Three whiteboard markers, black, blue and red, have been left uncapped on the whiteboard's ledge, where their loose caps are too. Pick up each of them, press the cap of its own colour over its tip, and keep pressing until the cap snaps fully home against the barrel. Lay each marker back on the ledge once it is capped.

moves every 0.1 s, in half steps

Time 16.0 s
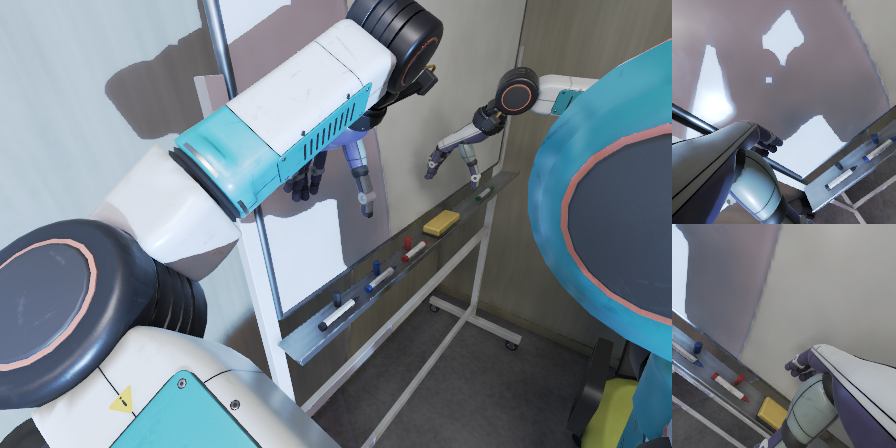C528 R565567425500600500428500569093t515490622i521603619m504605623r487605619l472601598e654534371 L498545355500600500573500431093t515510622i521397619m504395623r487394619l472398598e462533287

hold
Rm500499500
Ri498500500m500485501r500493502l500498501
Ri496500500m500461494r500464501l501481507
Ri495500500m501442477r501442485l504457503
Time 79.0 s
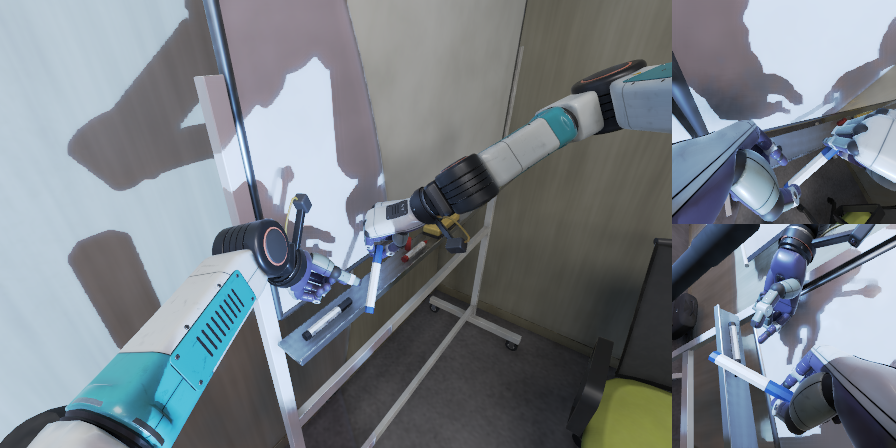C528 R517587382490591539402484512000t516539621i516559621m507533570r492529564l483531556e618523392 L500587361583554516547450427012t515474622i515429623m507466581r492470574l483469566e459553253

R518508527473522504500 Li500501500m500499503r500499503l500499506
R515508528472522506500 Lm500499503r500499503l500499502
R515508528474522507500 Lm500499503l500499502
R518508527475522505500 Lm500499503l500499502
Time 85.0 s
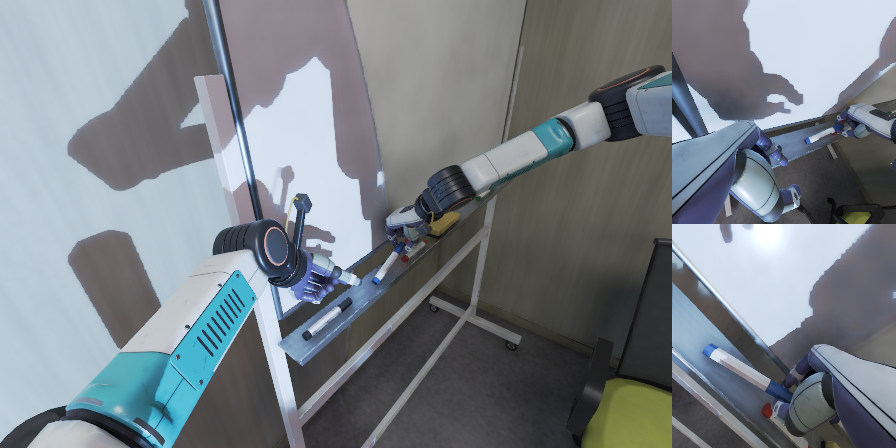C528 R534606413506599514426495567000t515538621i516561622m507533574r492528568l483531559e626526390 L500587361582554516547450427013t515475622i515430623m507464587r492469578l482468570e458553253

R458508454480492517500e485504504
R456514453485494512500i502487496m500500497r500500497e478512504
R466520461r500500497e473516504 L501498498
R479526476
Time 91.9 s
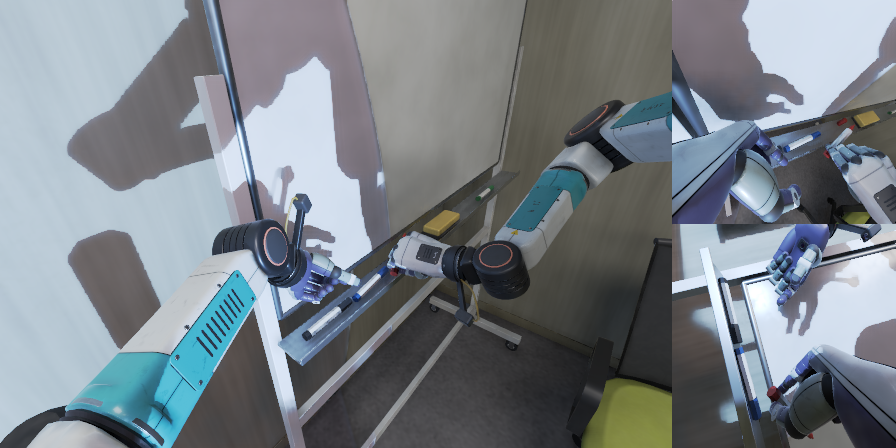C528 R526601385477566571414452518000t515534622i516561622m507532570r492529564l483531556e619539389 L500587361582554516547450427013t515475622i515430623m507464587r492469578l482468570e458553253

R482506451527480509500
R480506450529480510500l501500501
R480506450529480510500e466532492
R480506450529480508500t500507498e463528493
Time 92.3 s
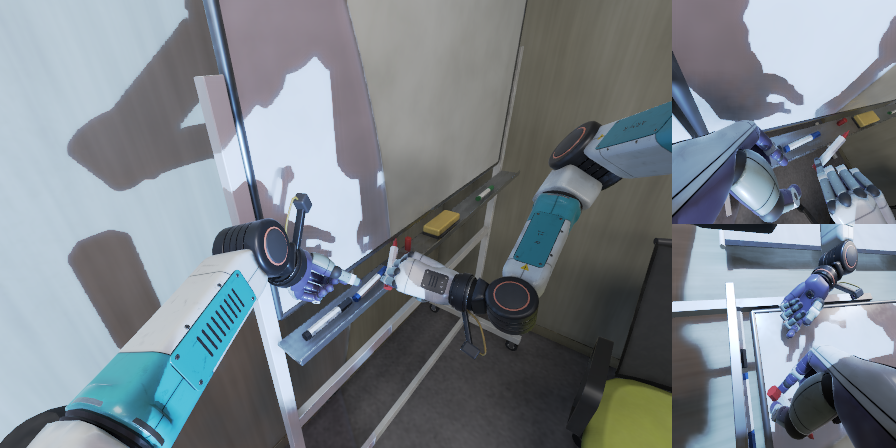C528 R522601375462548579417444493000t515534621i516561622m507533571r492529564l483531557e613547387 L500587361582554516547450427013t515475622i515430623m507464587r492469578l482468570e458553253

R480506452529480508500
R480506452529480510500
R481504453527480509500 L502500501
R482504455525480508500 L511500510
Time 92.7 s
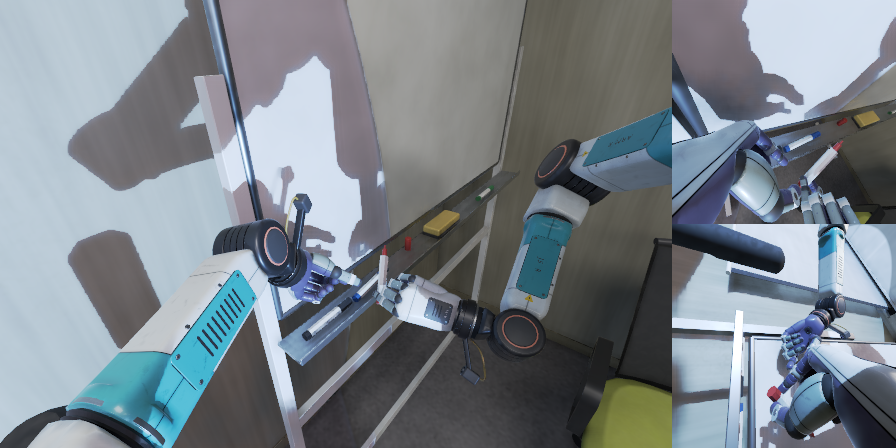C528 R516602364447527580424443469000t515534622i516561622m507533571r492529564l483531557e606553385 L500587361582554516547450427013t515475622i515430623m507464587r492469578l482468570e459553253

R480504459523482507500e468518493 L521500520
R478498469517488506500e467512495 L527500522
R474490480509494505500 L525500522
R483492489 L515498514
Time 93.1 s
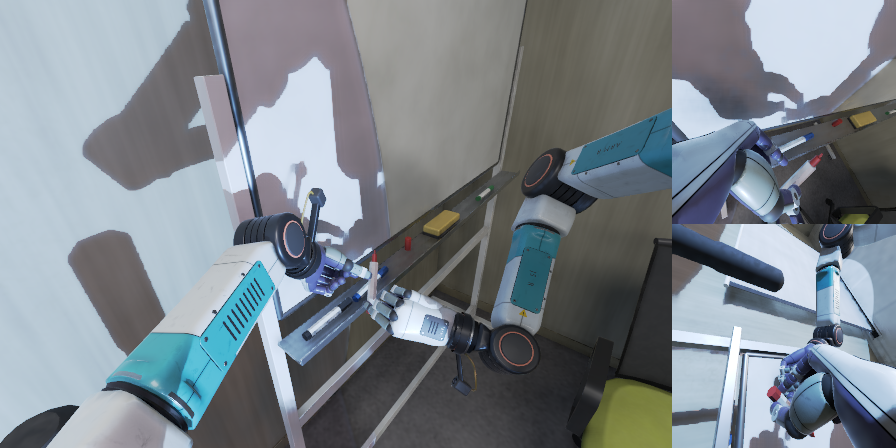C528 R511601358440516578429444457000t515534622i516561622m507533571r492529564l483531557e600556383 L505587366583554516547450427013t515475622i515430623m507464587r492469578l482468570e460554259

hold
Rt501508497i500494499m500500501l501500502
hold
Lt500499500i500502500
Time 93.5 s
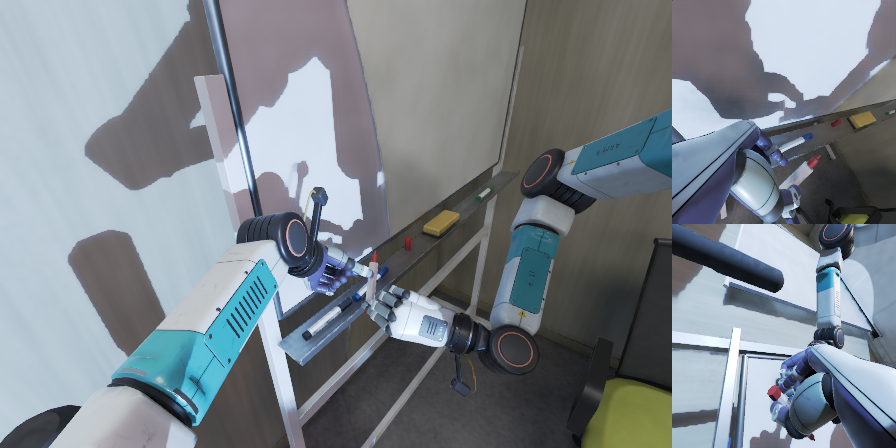C528 R511601358440517578429444457000t515535621i516562622m507533571r492529565l483531557e599556383 L506587366582554516547450427013t515475622i515430623m507464587r492469578l482468570e461554259

L509504500501498498500
L519510503503496495500
L525512504503496495500
L521512504503496495500
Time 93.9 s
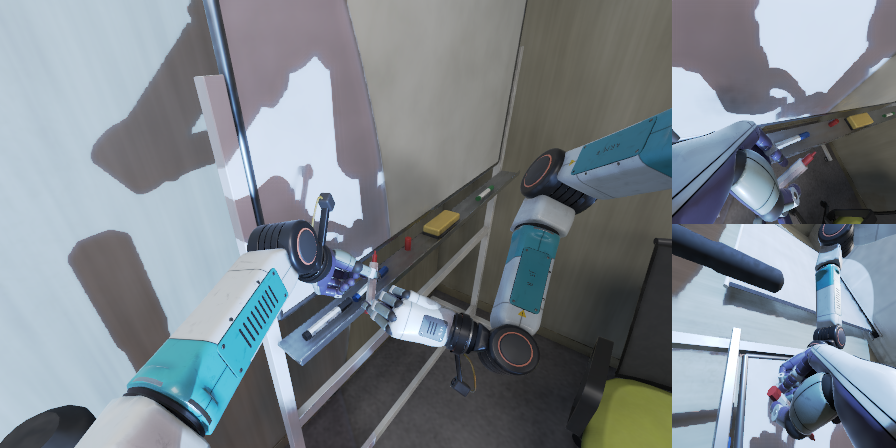C528 R511601358440517578429444457000t515534621i516562622m507533572r492529565l483531557e599556383 L510589367584551519547449428011t515474622i515431623m507464587r492469578l482468570e462557259

L513508502
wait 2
Li500503500
Lt500496500i501506499
Li501506499
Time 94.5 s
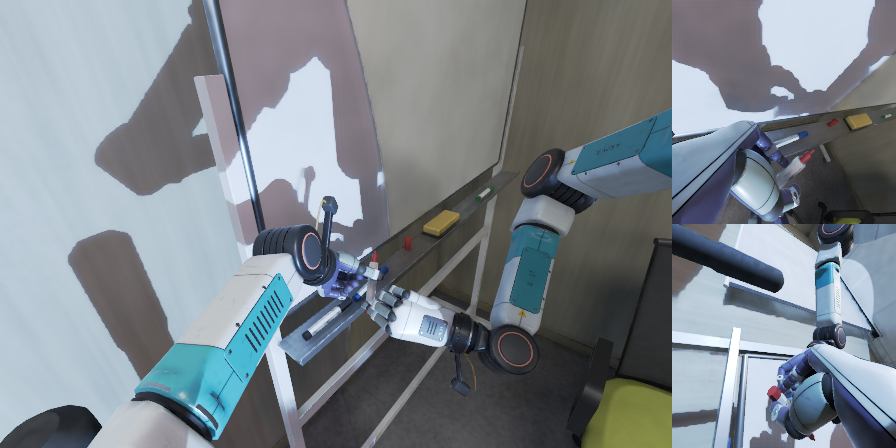C528 R511601358440517578429444457000t515534621i516562622m507533572r492529565l483531557e599556383 L510590367584550519547449428009t515473622i515434623m507464587r492469578l482468570e463558259

Lt500495500
Lt500496500i500499500
Lt500496500
Lt500496500i500498501
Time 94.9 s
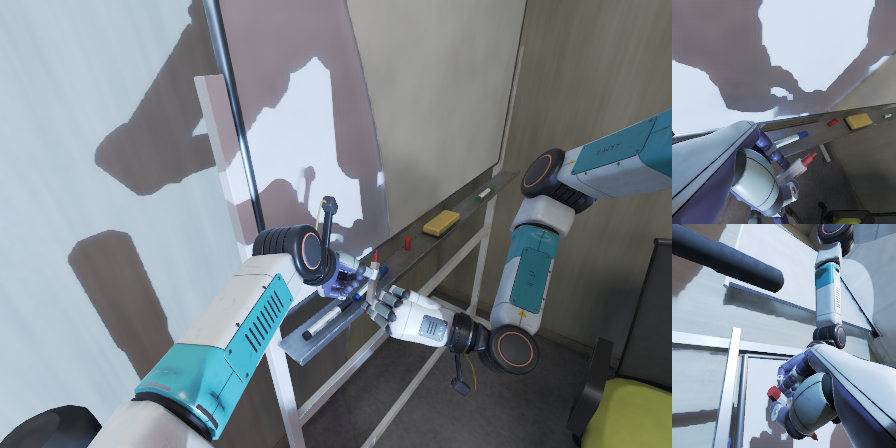C528 R511601358440517578429444457000t515534621i516562622m507533572r492529565l483531557e599556383 L510590367584550519547449428003t515468622i516436622m507464587r492469578l482468570e463558259

Lt500496500i500498500
Lt500496500i499500500
Lt500496500i500503500
Lt500498500i500501500
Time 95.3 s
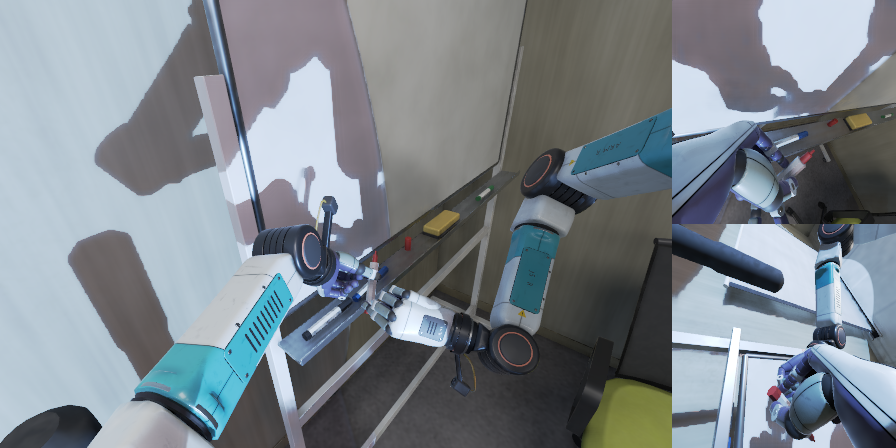C528 R511601358440517578429444457000t515534621i516562622m507533572r492529565l483531557e599556383 L510590367584550519547449428000t515464622i515435623m507464587r492469578l482468570e463558259

Lt501495498i501505499m500500499r500500499
Lt501488495i502512498m500501496r500501496l501501497
Rt500507498i501494499l500500501 Lt502483492i503518495m500502496l501501496
Rt500503499i500498499r500500499 Lm500502496r500501496l502501496
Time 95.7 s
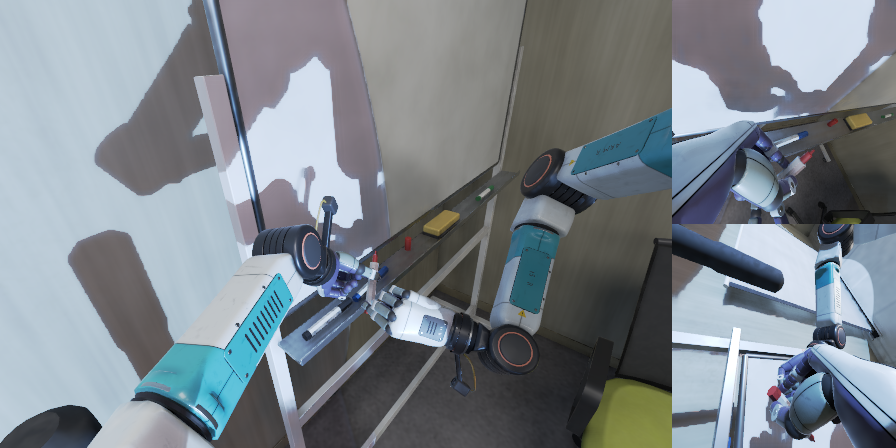C528 R511601358440517578429444457000t515534621i516562622m507533572r492529565l483531557e599556383 L510590367584550519547449428000t515463622i516436623m507464584r492469577l482468569e463558259

Rt500499500i500501500r500500501l501500500 Lt502483493i503518495m500502496r500501496l502501496
Rr500500501l501500500 Lm500502496r500501496l501500496
Rt500499500i500501500r500500499 Lm500501496r500501496l501501496
Rt500499500i500501500r500500499 Lm500501496r500501496l501501496
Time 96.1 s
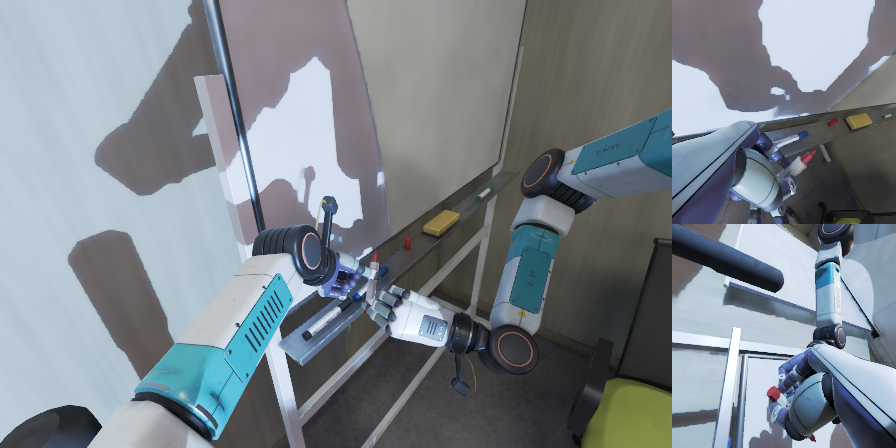C528 R511601358440517578429444457000t515533621i516563622m507533572r493529565l483531557e599556383 L510590367584550519547449428000t516462621i517437622m507467579r492471572l484469562e463558259

Rt500498500i499502500 Lm500501496r500501496l500500496
Rt500494500i499506501m500500503r500500502l500500502 Lm500501496r500501496
Rm500502505r499499505l500499505 Lm500501496r500501496
Rm500502507r499501510l499501508 Lm500501496r500500496l500500498
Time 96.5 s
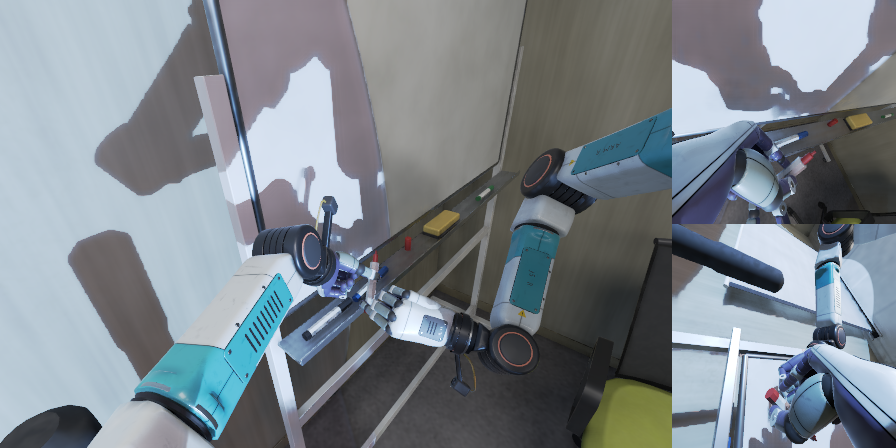C528 R511601358440517578429444457007t515528622i515567623m507533574r493529567l483530559e599556383 L510590367584550519547449428000t515462621i517436622m507468575r492472568l483469558e463558259

Rm500502507l500501506
Rm499502506 Lm500500497r500500497
Rr499502504l500501506
R511498488m500501503
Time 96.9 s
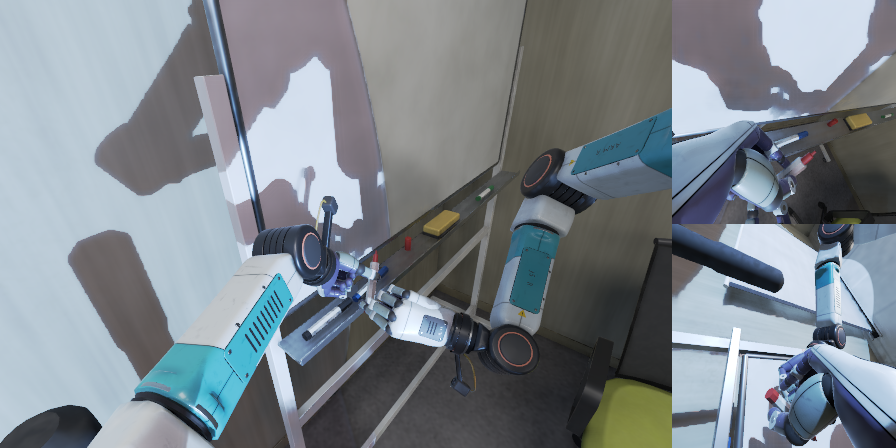C528 R511601358440517578429444457011t515527621i515569623m506536582r492530576l483531566e599556383 L510590367584550519547449428000t515462621i517436622m507468571r492472565l483469556e463558259

R528496471m500501503l500501502
R551506474t500498501i500501500l500501502e538514490
R569520488m500500503e556512490
R568524525503502495500 L502498501
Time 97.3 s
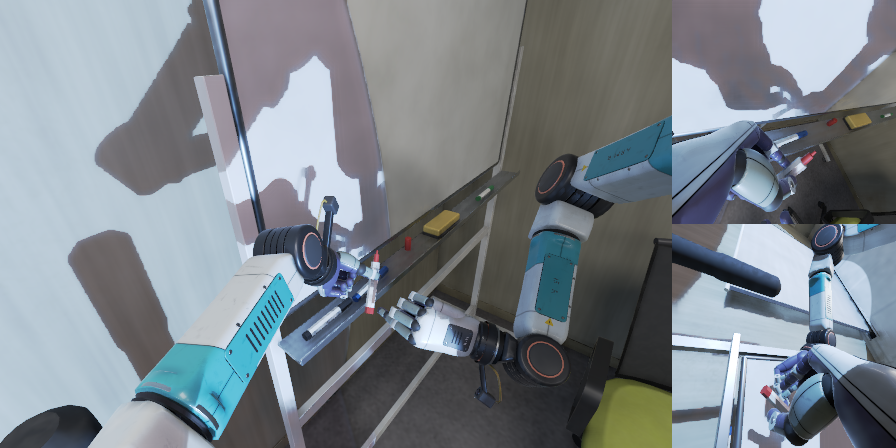C528 R521602353440517578429444457013t515525622i515569623m506536585r491532578l482532569e607559381 L511590367584550519547449428000t515462621i517436622m507468571r492472565l483469556e463558259

R554520565505506487500m500500502 L497500501
R541508588505512478500e576452514
R534494598505516471500e574442513
R532484601506516470500e560434515 L503498499t503483493m500499499r500499498
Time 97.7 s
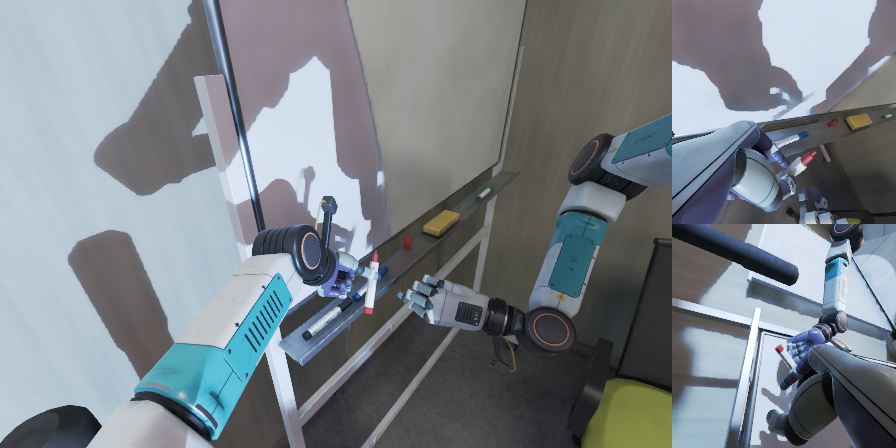C528 R532605371450523583418458462013t515524622i515570623m506536587r491532578l482532570e622549384 L510590367584550520547449428000t515462621i517436622m507468571r492472565l483469556e463558259

R529482602506516470500l500500501e552432513
R530484600506516470500e548438506
R530484600505516471500e544444502
R528484599505516471500e538452499
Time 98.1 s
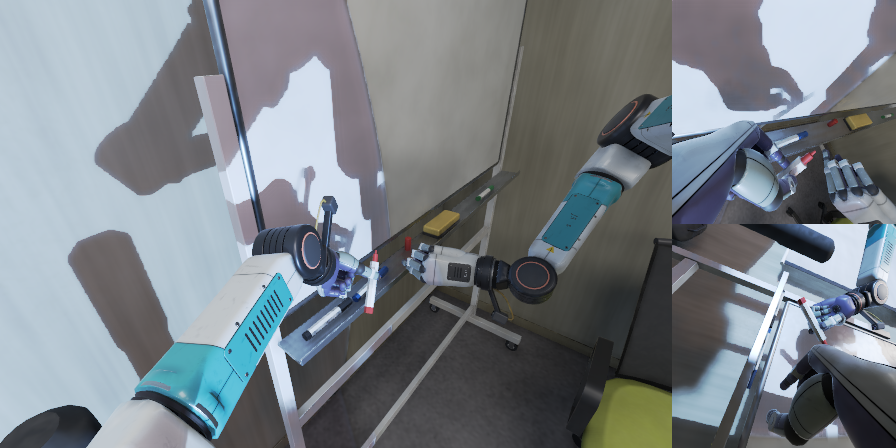C528 R539602394466528590407480471013t515524622i515570623m506536587r491532578l482532570e633535385 L510590367584550519547449428000t516462621i517436622m507467570r492471564l483469556e463558259

R526486600505516471500e530456499
R519498595504512475500
R513510585503510481500
R506520564501506489500
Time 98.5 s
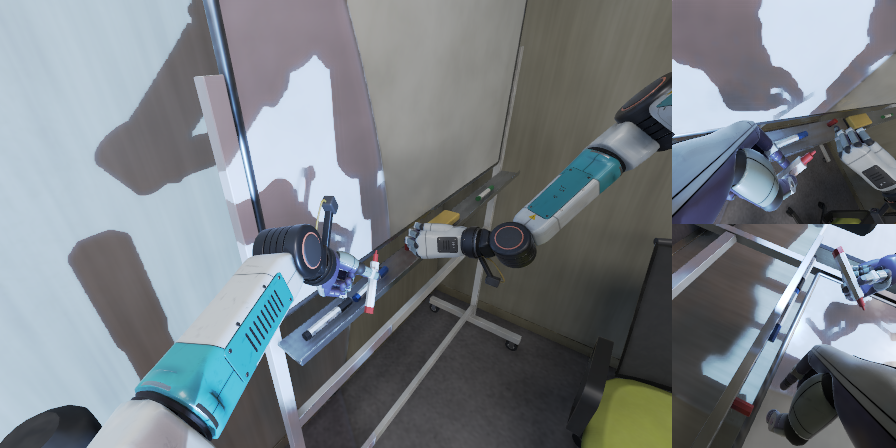C528 R544601415480531593402499480013t515524622i515570623m506536587r491532578l482532570e636529385 L511590367584551519547449428000t516462621i517436622m507467570r492471564l483469556e463558259

R497522541502502496500
R496516521 Lt504484493
R497504505500500500500
hold
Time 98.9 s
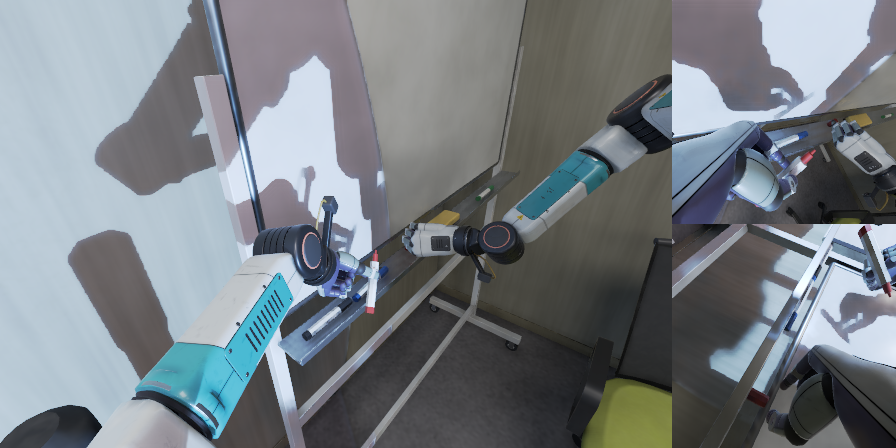C528 R544605421482530593402500481013t515524622i515570623m506536587r491532578l482532570e634530386 L511590367584550519547449428000t517462622i517436622m507467570r492471564l483469556e463558259

R501498498
hold
R499508506
R496516516t500503500i500498500
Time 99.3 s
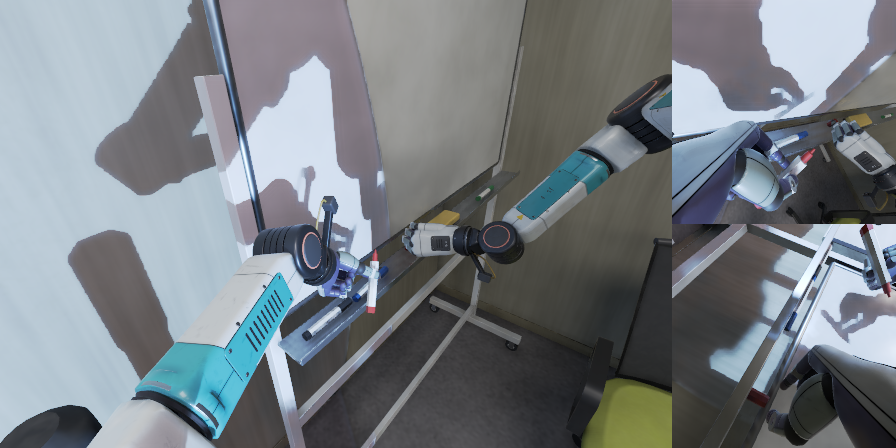C528 R544605421482531593402500481013t515524622i515570623m506536587r491532578l482532570e634530386 L511590367584550519547449428000t517462622i517437622m507467570r492471564l483469556e463558259

R494520521
R494520521i500499500
R495516522
R496512521
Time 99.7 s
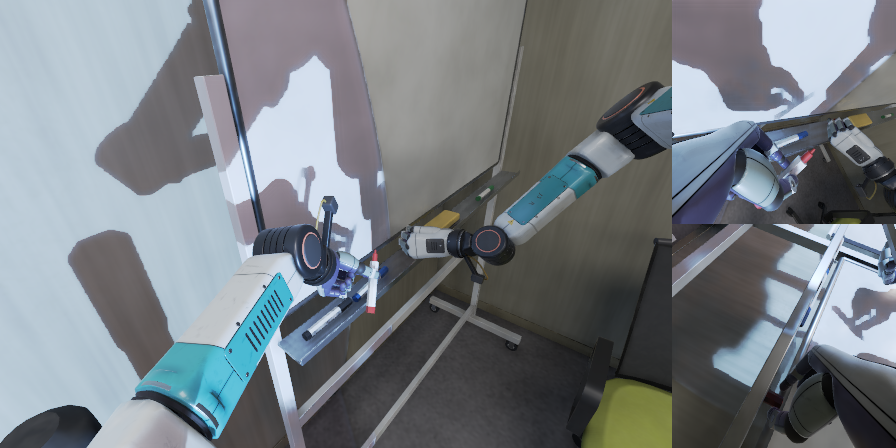C528 R542610426482530593402500481010t515527622i515568623m506536587r491532578l482532570e631533387 L510590367584551519547449428000t517462622i517437622m507467570r492471564l483469556e463558259

R496506512
hold
hold
Rt500504500i500496500
R503500499t500506499i501494499
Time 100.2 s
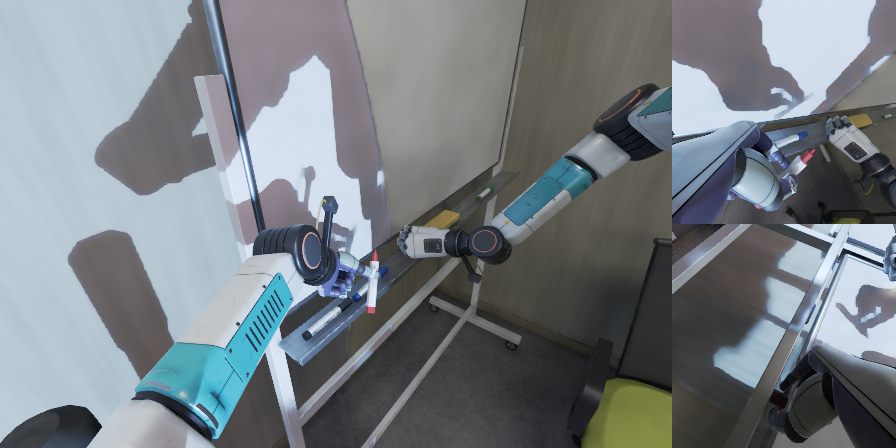C528 R542611428482530593402500481009t515528622i515568623m506536587r491532578l482532570e630533387 L511590367584551519547449428000t517462622i517437622m507467570r492471564l483469556e463558259

Ri501494499
Rt500505500
Rt500504500i500501500
Rt500501500i499504501
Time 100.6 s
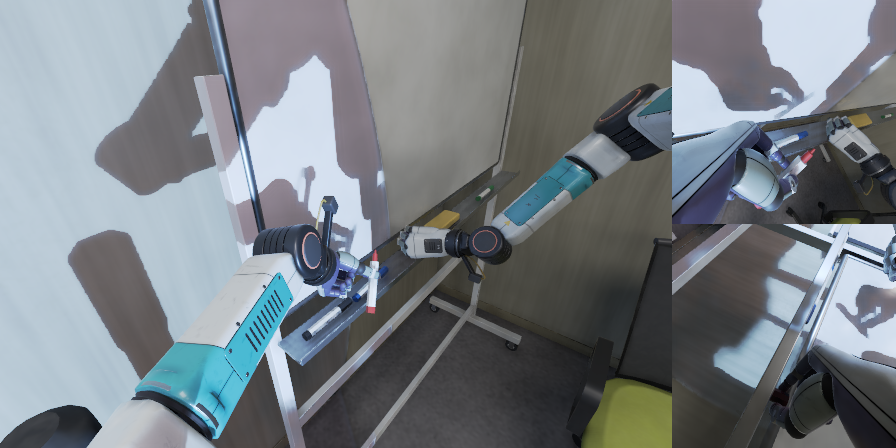C528 R542611428482530593402500481001t515533622i516563622m506536587r491532578l482532570e630533387 L511590367584550519547449428000t517462622i517437622m507467570r492471564l483469556e463558259

Rt501507497i501496499m500499498r500499497l501500499
R501498498t502513494i502488497m500498496r500499496l501499496
Rt502516493i503483496m500498496l502499496
Ri502485496m500498496r500499496l502499496
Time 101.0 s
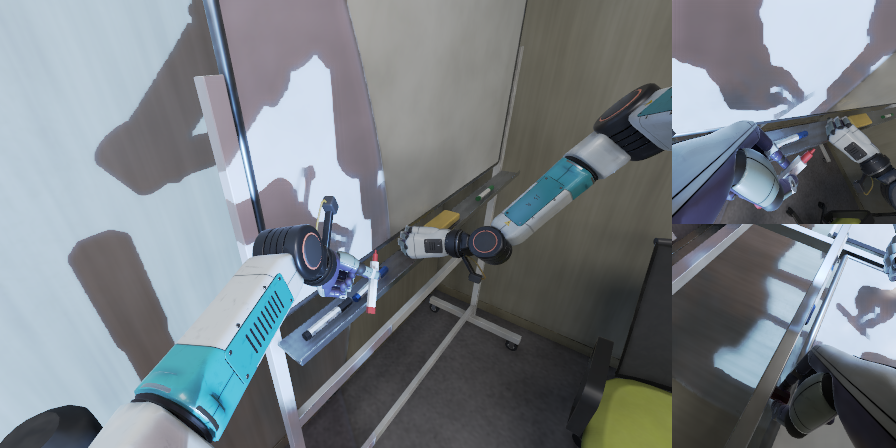C528 R542611428481530593402500480000t515537620i516563622m506535584r491531576l483531566e630533387 L511590367584551520547449428000t517462622i517437622m507467570r492471564l483469556e463558259

Rm500498496r500499496l501500496
Rt502514495m500499496r500499496l501499496
Rm500499496r500499496l501499496
Rm500499496r500499496l501500496
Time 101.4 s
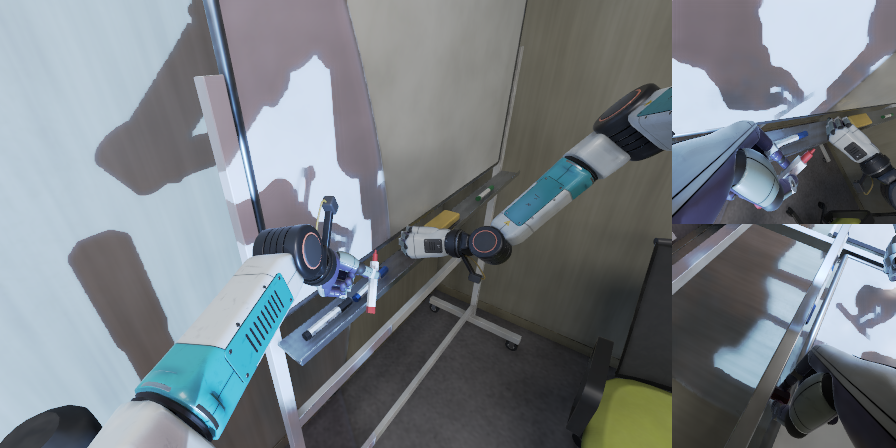C528 R542611428482530593402500481000t515537621i516562622m506533579r491530572l484530561e630533387 L511590367584550520547449428000t517462622i517437622m507467570r492471564l483469556e463558259

Rm500499496r500499496
Rm500499496r500499496
Rm501499496r500500496l500500498
R501484494m500499496r500500496
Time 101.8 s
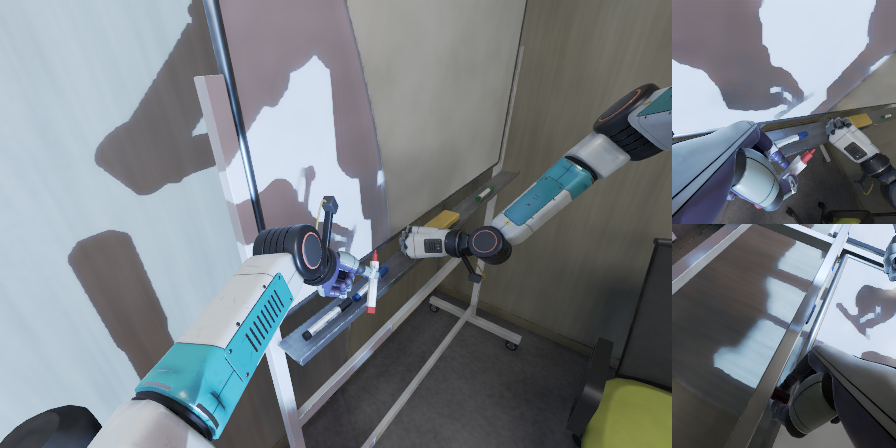C528 R542611428482530593402500481000t515537621i516562622m507532574r491529568l484531558e630533387 L511590367584550519547449428000t517462622i517437622m507467570r492471564l483469556e463558259

R502466487
R500448478497500501500m500500497r500500496
R497434470493500501500e531462496
R485430459485502504500
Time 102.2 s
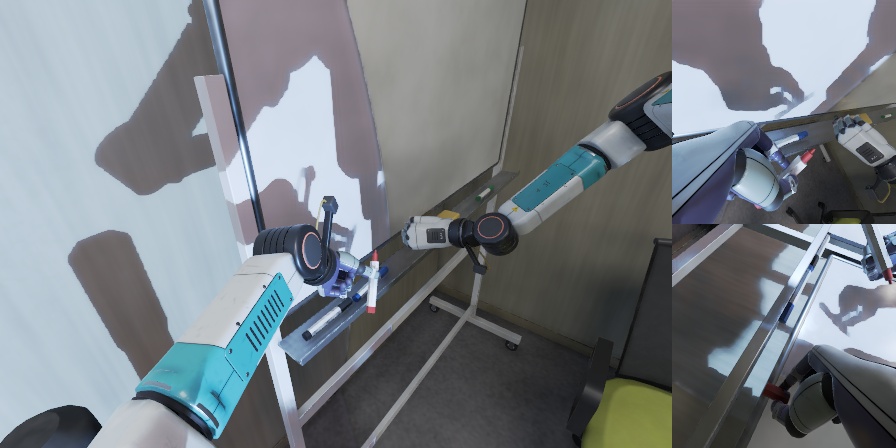C528 R542600423482533593402500481000t515537621i516562622m507532571r492529565l484531556e635528386 L511590367584550519547449428000t517462622i517437622m507467570r492471564l483469556e463558259

R470432449475504505500
R464440444470504507500
R463444445468504506500
R463446445468506506500
